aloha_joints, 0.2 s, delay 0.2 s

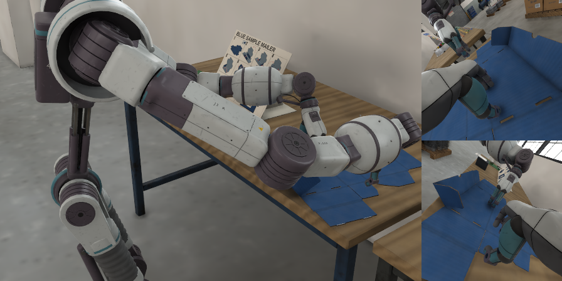R joints 65 31 -58 58 99 -74 -80, 768 -185 869, 0 6 -100, -3 100 6, 37, tips 22 17 145, 23 96 141, 8 54 93. L joints 51 20 -40 68 72 -76 -65, 726 57 823, 1 0 -100, -3 100 0, 60, tips 21 -18 153, 30 -98 154, 6 -98 154. Torso joints 557. Base. Camera -107 -1374 1741, 27 84 -47, 95 -31 -2
[0.896, 0.342, -0.706, 1.192, 1.249, -1.334, -1.139, 0.50, 0.021, -0.018, 0.153, 0.030, -0.098, 0.154, 0.006, -0.098, 0.154, 1.135, 0.544, -1.010, 1.012, 1.724, -1.294, -1.391, 0.31, 0.022, 0.017, 0.145, 0.023, 0.096, 0.141, 0.008, 0.054, 0.093, 0.557, 0.000, 0.000, 0.000]

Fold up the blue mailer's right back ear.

[0.889, 0.336, -0.706, 1.167, 1.250, -1.317, -1.167, 0.54, 0.019, -0.017, 0.154, 0.030, -0.104, 0.155, 0.006, -0.098, 0.154, 1.153, 0.496, -0.999, 0.892, 1.733, -1.307, -1.469, 0.29, 0.024, 0.020, 0.140, 0.023, 0.096, 0.140, 0.008, 0.054, 0.092, 0.555, 0.000, 0.000, 0.000]
